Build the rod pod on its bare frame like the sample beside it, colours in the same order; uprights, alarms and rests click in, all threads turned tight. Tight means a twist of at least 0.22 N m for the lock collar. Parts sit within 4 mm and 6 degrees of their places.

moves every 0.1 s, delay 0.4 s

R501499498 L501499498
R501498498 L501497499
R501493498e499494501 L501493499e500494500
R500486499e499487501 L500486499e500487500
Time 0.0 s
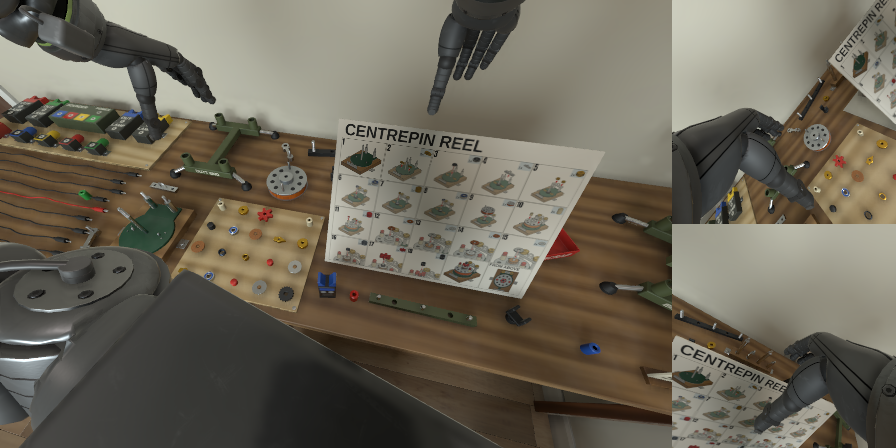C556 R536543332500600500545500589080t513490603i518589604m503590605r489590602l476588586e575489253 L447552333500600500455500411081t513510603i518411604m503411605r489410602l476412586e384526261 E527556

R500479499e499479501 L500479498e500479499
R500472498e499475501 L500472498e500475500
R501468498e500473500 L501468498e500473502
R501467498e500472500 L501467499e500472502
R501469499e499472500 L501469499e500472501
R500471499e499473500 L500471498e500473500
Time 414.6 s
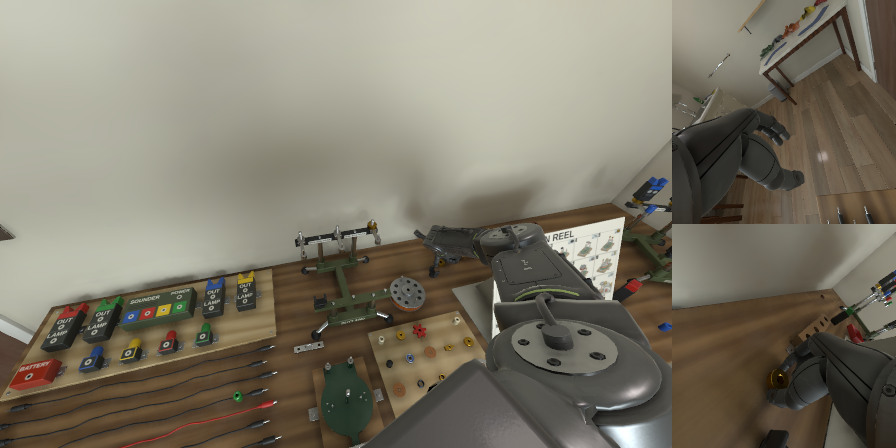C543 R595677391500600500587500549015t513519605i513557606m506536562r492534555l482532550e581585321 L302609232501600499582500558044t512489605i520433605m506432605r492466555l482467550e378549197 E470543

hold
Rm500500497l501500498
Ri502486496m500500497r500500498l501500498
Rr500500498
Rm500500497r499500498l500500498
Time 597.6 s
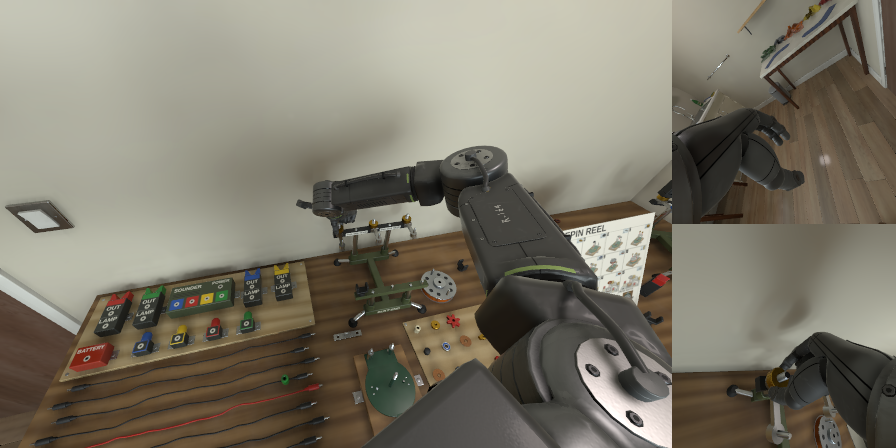C543 R504632386499600500544500590012t512522604i514556606m505538552r491535548l482535543e558558335 L302610231501600499582500558044t512489605i520433605m506432605r492466555l482467550e379549197 E470543

R500498499
hold
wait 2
R500498499500499500500t503511497i501488496e496495501
R500498499500495500500t501503499i500497499e500491500
R500498499500478500500t500499500i500501500e513491498
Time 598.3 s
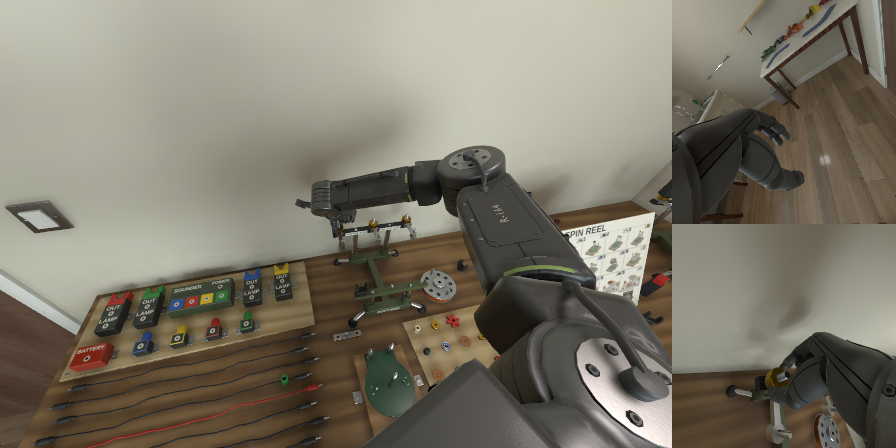C543 R504631386500600500545500589012t513522604i514556606m505538552r491535547l482535543e557558336 L302610231500600499582500558044t512489605i520433605m506432605r492466555l482467550e378549197 E470543

R501498499500458500500t500498500i500501500
R502499499500442500500t500498500i501501500e541495490
R503499499500435501500t500498500i501501500
R503500498500434501500t500496500i501503500
R503500499500436501500t500497500
R502499500501441501500i500502500e515501494 Le500500503
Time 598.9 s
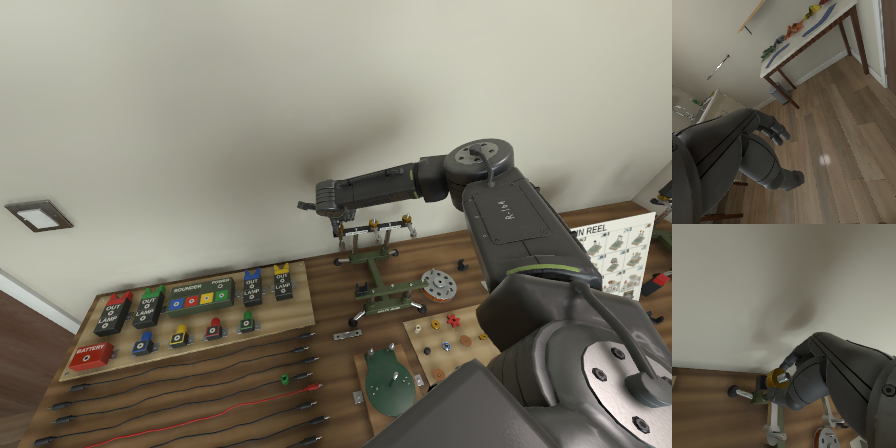C543 R503631386500600500527500596015t513520604i513559606m505538552r491535547l482535543e561555335 L302609231501600499582500558044t512489605i520433605m506432605r492466555l482467550e379549197 E470543

R501498501501446501500
R501498502501449501500e505522498 Le500499502
R501498501501450502500m500499502r500500501l500500501 Le500502501
R502499500500445502500i499500499m500499505r500500503l500498502
R501499499500441502500i499500500m500498506r500499503l500499502
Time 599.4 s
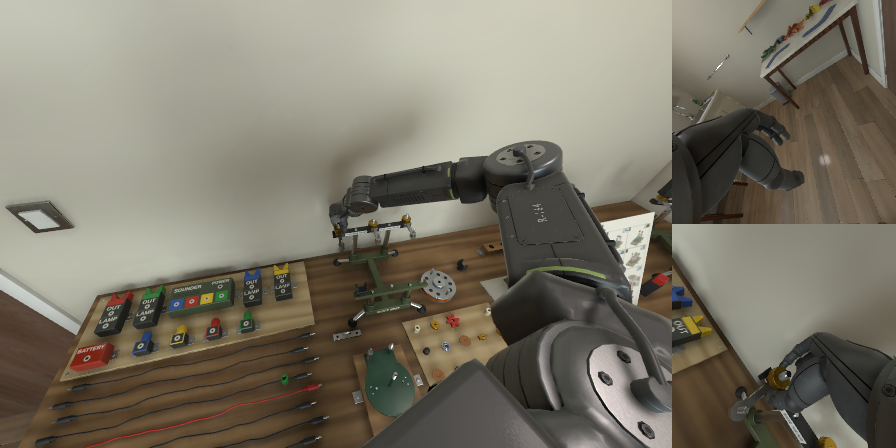C543 R503631386501600498441502580021t513517604i514562606m505538552r491535547l482535543e574553331 L302610231500600499582500558044t512489605i520433605m506432605r492466555l482467550e378549197 E470543

R499498498500451503500i499500500m500499506r500499505l501499504
Rm500500504r500499504
Rm500501503r500499504l501499503
Rm500501502r500500502l500499502
Rr500500502
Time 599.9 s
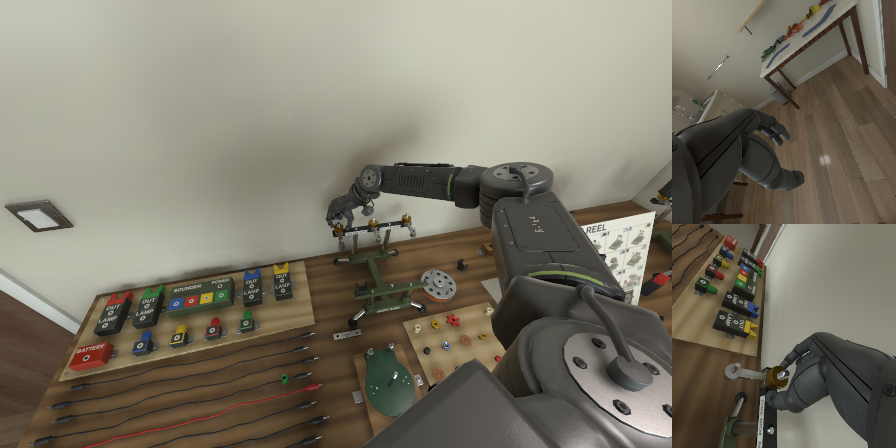C543 R504631387502600500402502519020t513516604i513562605m505536557r491535550l481534545e572563331 L302609231500600499582500558044t512489605i520433605m506432605r492466555l482467550e378549197 E470543

Rl500500501
hold
hold
R501501500
hold
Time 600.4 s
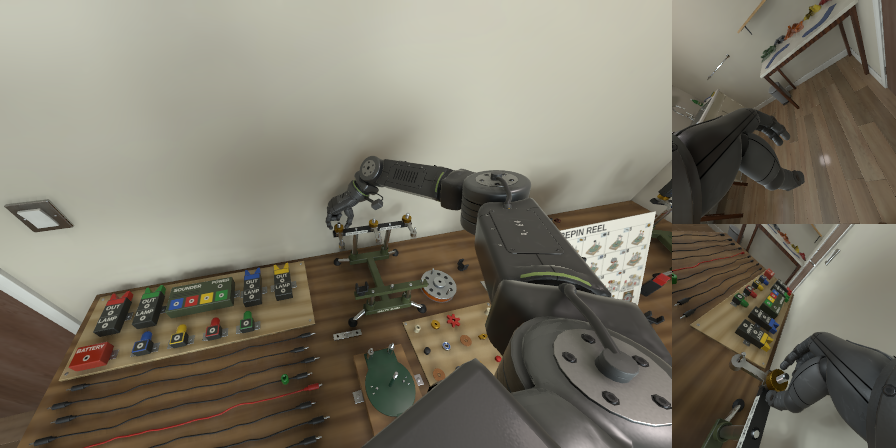C543 R503630386499600500400499493020t513516604i513562606m505537562r492534555l482533549e568566333 L302609231500600499582500558044t512489605i520433605m506432605r492466555l482467550e378549197 E470543

hold
hold
Rt500501501i500498500
R501500499t500506501i500495500
R501500499500501499500t500505500i500494500
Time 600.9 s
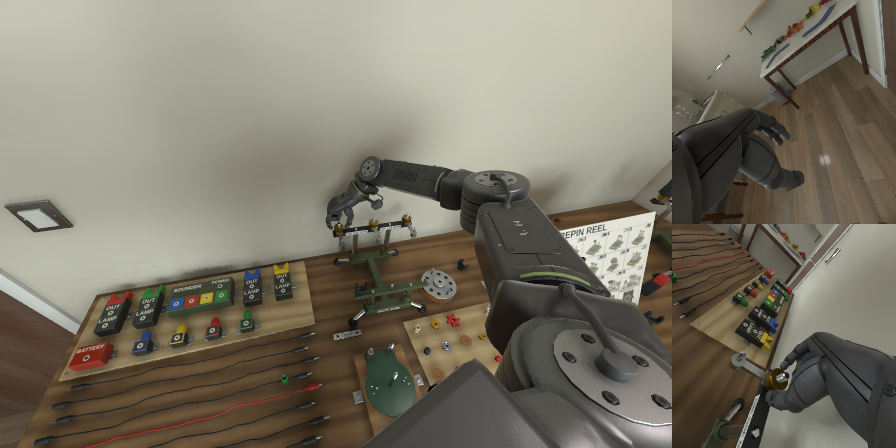C543 R503631386500600500400500493020t513516604i513562606m505537562r492534556l482533550e568566332 L302609231501600499582500558044t512489605i520433605m506432605r492466555l482467550e379549197 E470543

R501500499500505499500t500506500i500494500
R502500499501522499500t500502499i500498499
R502500499501542499500t501509498i501492498m500500499r500500499e524481494
R502500499501552500500t502515496i502486496m500500497r500500497l500500498
R502499498501554501500t502518494i502482494l501500498
R501499497500551502500t503517495m500500497
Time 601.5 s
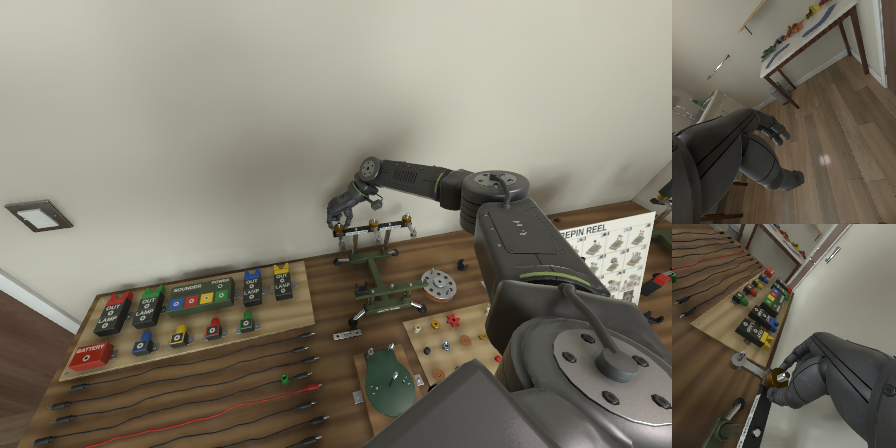C543 R503631386500600500400500495014t513520605i513558606m505537562r492534556l482533550e568566332 L302609231501600499582500558044t512489605i520433605m506432605r492466555l482467550e378549197 E470543

R500499497500550502500t503517495i502482494m500500497r500500498l501501498e502488500 Le500500502
R500499498500554502500r500500498
R500498500501559501500m500500497r500500498l500500498
R501498501502564501500
R501498501502567501500m500500498r500500498l500500498e468508511
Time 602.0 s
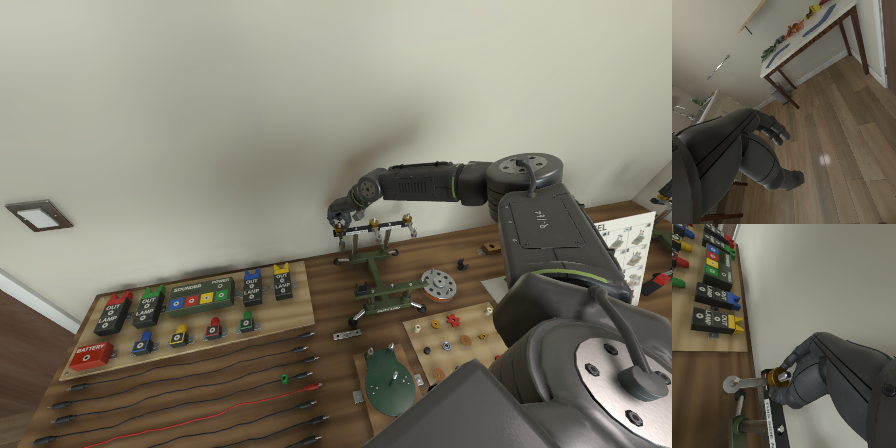C543 R504631387502600500417502555011t512523604i513557605m505537559r492534553l482533548e575557331 L302609231500600499582500558044t512489605i520433605m506432605r492466555l482467550e378549197 E470543

R501498500502568500500e456504514
R500499500501567500500m500501498r500501498l500501498e448498514
R501499499501551499500e455496511
R501498499
Rr500501499l500501499
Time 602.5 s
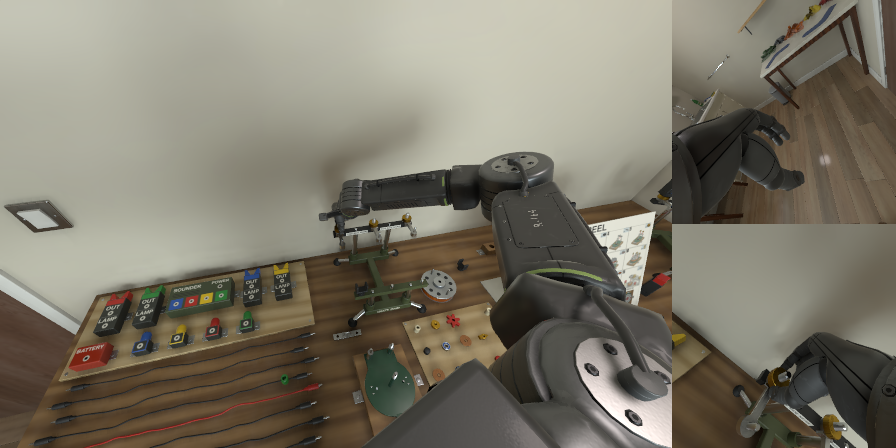C543 R504631386500600499483501599011t512523604i512557605m505537555r492534550l482533545e571558332 L302609231500600499582500558044t512489605i520433605m506432605r492466555l482467550e378549197 E470543

R502498499500504499500
hold
hold
R501499499500500500500t502512497i502487497r500501499
R501499499500496500500t501504499i501496499r500501500e500495500
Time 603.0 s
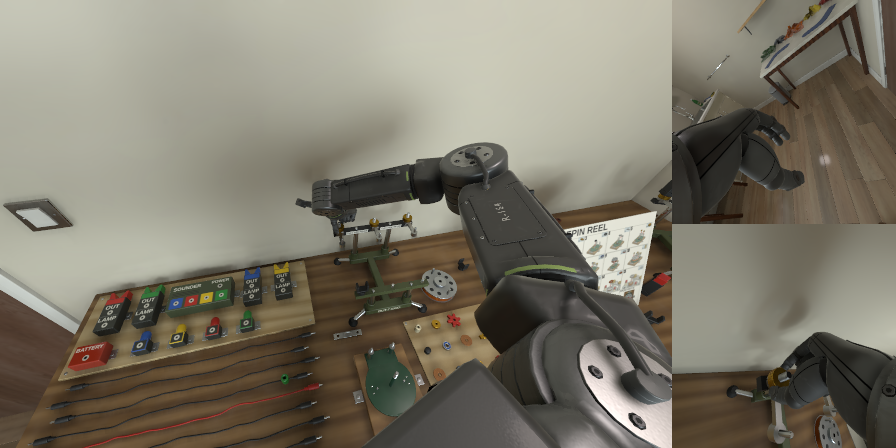C543 R504630386500600500545500589012t512523604i512557605m505538553r492535548l482534543e558556336 L302609231501600499582500558044t512489605i520433605m506432605r492466555l482467550e379549196 E470543

R502499499500478500500t500499500i500501500r500499500e513492498
R502499499500457500500t500499500i500501500r500499500
R502499499499441500500t500498500i500501500
R502499499499435500500t500498500i500502500e540494489 Le500500503
R502500499499433500500t499497500i500503500
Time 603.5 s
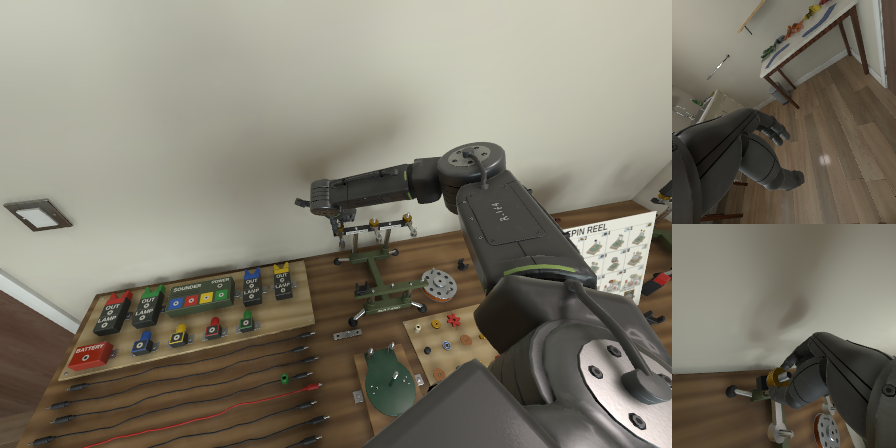C543 R504630386500600500545499589013t512522604i512558605m505538553r492536547l482535543e557556336 L302609231501600499582500558044t512489605i520433605m506432605r492466555l482467550e379549196 E470543

R502500499500434501500t500497500i500502500m500500501r500500501l500500501
R502499500500439501500t500497500m500499505r500500503l500499503e517503494
R501498501501445502500m500498506r500499503
R501498502501449502500m500499506r500499506l501499504
R501498501501450502500m500500505l500500503
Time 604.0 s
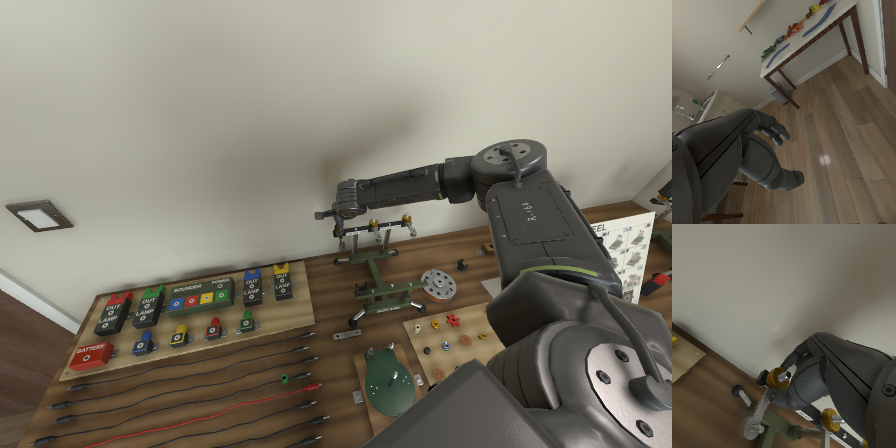C543 R503631386501600499473501596017t512519604i512561605m505538553r492535547l482535543e570553333 L302609231500600499582500558044t512489605i520433605m506432605r492466555l482467550e378549197 E470543

R501498500500445502500
R500498499500441502500r500500502l500500501
R499498498500453503500l501499502
R499499498500472503500
R500499498l500500501
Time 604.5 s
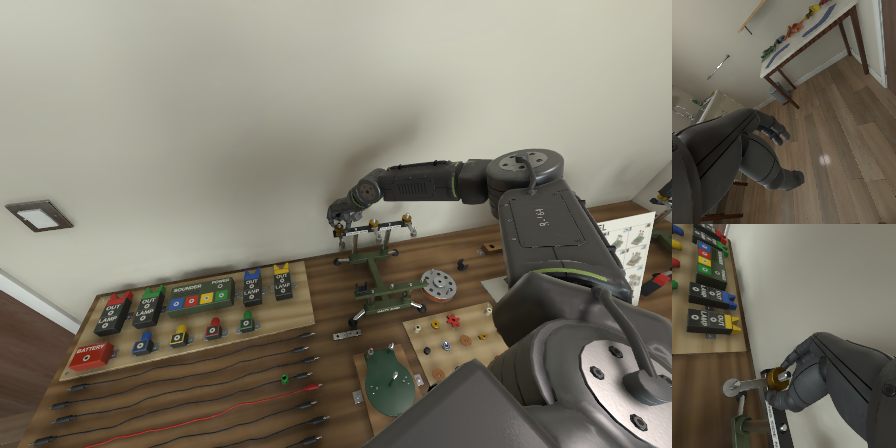C543 R504631387502600500412502548020t512517604i512562605m505536560r492534553l482534547e575557331 L302609231501600499582500558044t512489605i520433605m506432605r492466555l482467550e378549197 E470543

Rl500500501
hold
hold
hold
Rt500502500i500497500
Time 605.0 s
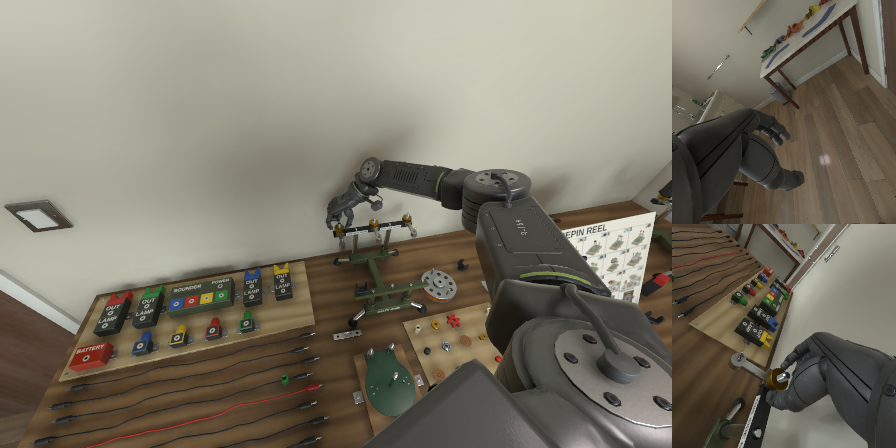C543 R504631386500600500400500494020t512517604i512562605m505536562r492534555l482533550e568566332 L302609231501600499582500558044t512489605i520433605m506432605r492466555l482467550e379549196 E470543

R501500500500501499500t500505500i500495500
R501500500i500495500
R501500500500505499500t500504500i500494500
R501500500501523500500t501500500i500498500e513491498
R502500500501542499500t501507499i501492498r500500499l500500499
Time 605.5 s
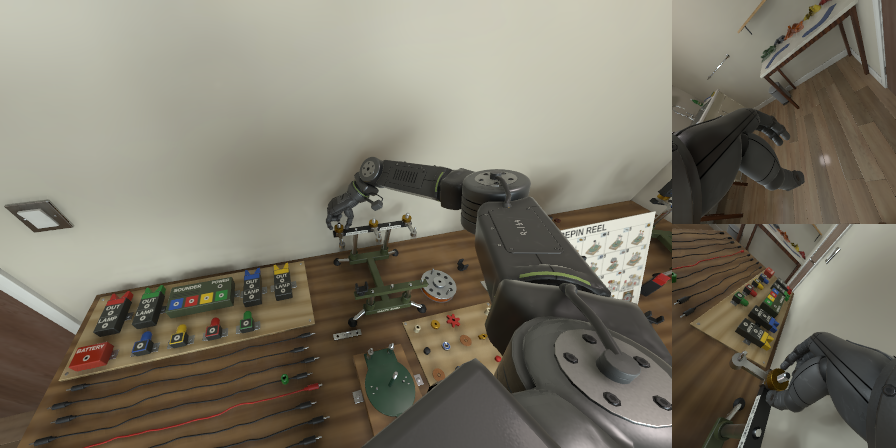C543 R504631386500600500400500494019t512517604i512562605m505536562r492534555l482533550e568566333 L302609231500600499582500558044t512489605i520433605m506432605r492466555l482467550e378549197 E470543

R502500499501552500500t501514497i502487496m500500497r500500497l500500498
R502499498501552501500t502518495i503483494
R501499497501548502500l501500498
R500499497500547502500t504518495i503482494m500500497r500500498l501500498
R499499497500550501500r500500498
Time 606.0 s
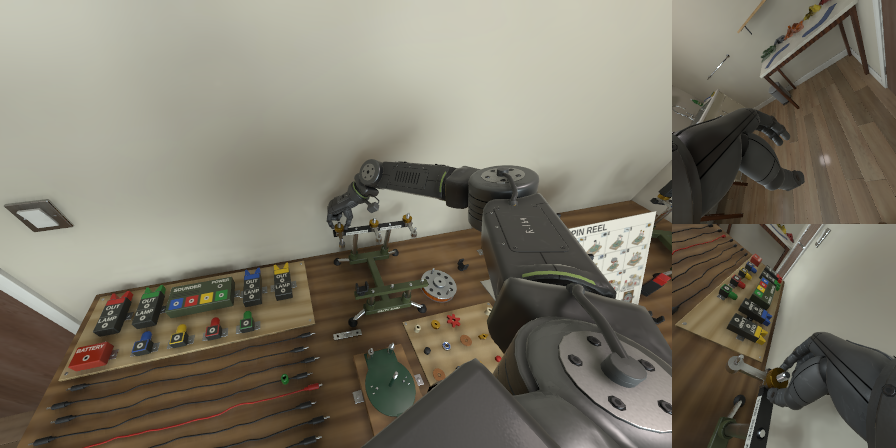C543 R504631387502600500401502515014t512520604i512557606m506536562r492534555l482533550e571562332 L302609231501600499582500558044t512489605i520433605m506432605r492466555l482467550e379549197 E470543

R499499498501556501500m500500497r500500498l500500498
R500498499502562500500
R500498500503566500500t506517495m500500497r499500498l500500498
R500498500502568500500e458506513
R499499500502568500500e449503513
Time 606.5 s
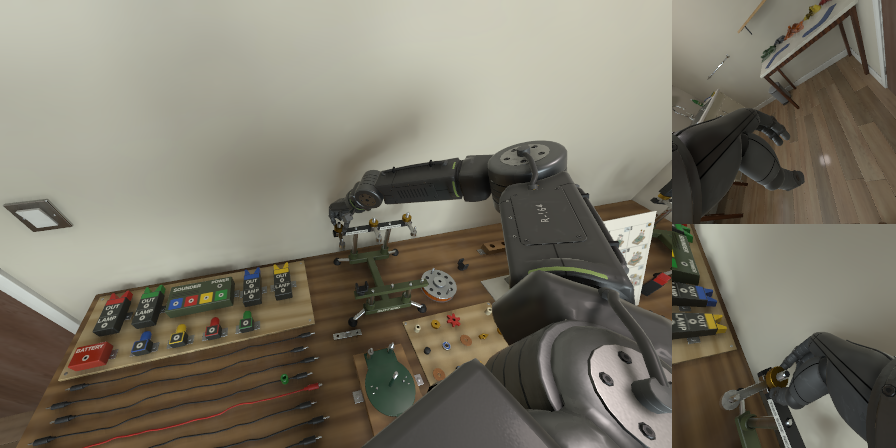C543 R504631386501600499434502575011t510523604i514556605m506537557r492534551l483533547e574553331 L302609231500600499582500558044t512489605i520433605m506432605r492466555l482467550e378549196 E470543

R499498499502555499500t506517495m500501499r500501498l500501499
R499498498501534499500e469500506
R500498498
hold
Rt507517495r500501499l500501499
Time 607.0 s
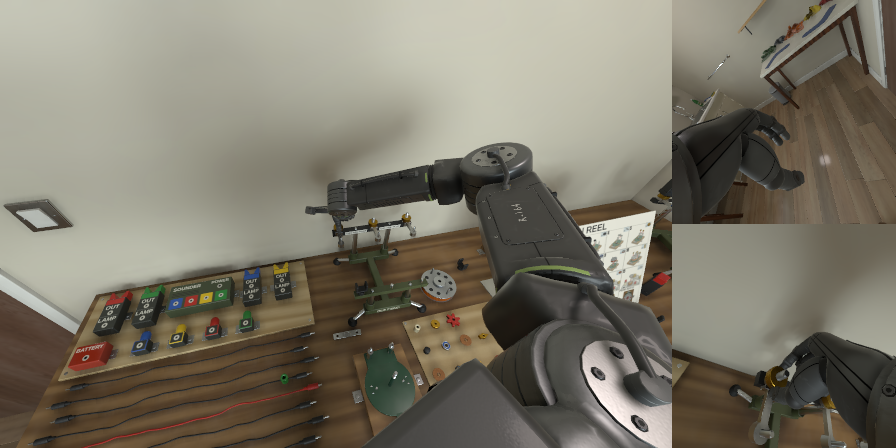C543 R504631387499600499519501598011t511523604i514556605m506537554r491533549l482533545e563556335 L302609231500600499582500558044t512489605i520433605m506432605r492466555l482467550e378549197 E470543

hold
Rt504512497i501487497r500501500
Rt500504499i500496499r500500501l500499501
R500499499500494499500t499499500i500501500r500499501
R500499499500475499500t499498500r500499500
